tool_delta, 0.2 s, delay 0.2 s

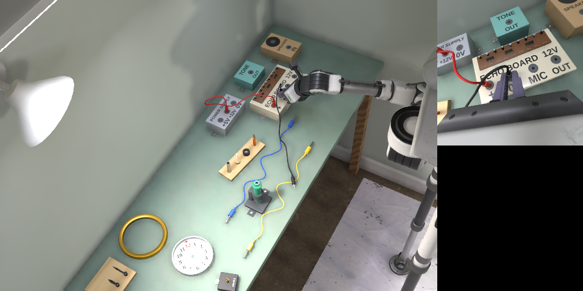R 80 1600 1386, -51 72 48, 67 -2 74, 10. Base. Camera 1669, -8 81 59, 100 10 0

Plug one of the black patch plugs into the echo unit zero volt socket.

R491500512500496500490 B500500500
